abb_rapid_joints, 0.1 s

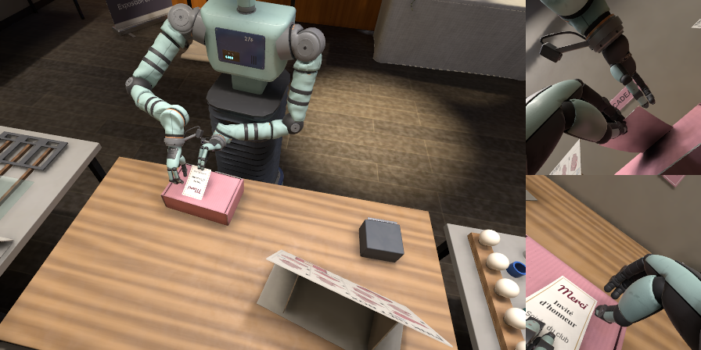R joints 48 33 -50 101 49 -86 93, 528 -61 924, 6 21 -98, 100 0 6, 20, tips 13 23 105, 18 56 105, 3 55 105. L joints 19 6 -60 89 72 78 -109, 457 -27 915, 89 2 -45, -45 -1 -89, 0, tips 13 -34 104, 17 -42 105, 3 -43 105. Torso joints 301. Base. Camera 1020 353 1689, -60 -16 -78, -29 96 4
T_ROB_R: MoveAbsJ [48.4,33.2,-49.6,101.2,49.4,-86.1,93.5], vmax, fine, tool0;
T_ROB_R: g_MoveTo 19.8;
T_ROB_R: Set_thumb [12.5,23.0,104.5];
T_ROB_R: Set_index [17.7,55.6,105.3];
T_ROB_R: Set_middle [3.3,55.4,105.1];
T_ROB_L: MoveAbsJ [19.0,5.5,-59.8,89.3,72.3,78.2,-109.0], vmax, fine, tool0;
T_ROB_L: g_MoveTo 0.0;
T_ROB_L: Set_thumb [12.5,-33.8,104.0];
T_ROB_L: Set_index [17.3,-41.9,105.2];
T_ROB_L: Set_middle [3.1,-42.7,105.3];
Set_torso [301.2];
Set_base [0.0,0.0,0.0];

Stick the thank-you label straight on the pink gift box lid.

T_ROB_R: MoveAbsJ [48.6,29.2,-51.2,98.2,46.2,-85.6,94.5], vmax, fine, tool0;
T_ROB_R: g_MoveTo 19.7;
T_ROB_R: Set_thumb [12.3,23.3,104.8];
T_ROB_R: Set_index [17.7,55.4,105.8];
T_ROB_R: Set_middle [3.3,55.4,105.4];
T_ROB_L: MoveAbsJ [18.7,5.4,-61.0,86.4,68.8,79.6,-105.8], vmax, fine, tool0;
T_ROB_L: g_MoveTo 0.1;
T_ROB_L: Set_thumb [14.6,-46.8,99.0];
T_ROB_L: Set_index [16.8,-33.4,101.2];
T_ROB_L: Set_middle [3.7,-38.7,103.1];
Set_base [0.1,0.0,0.0];
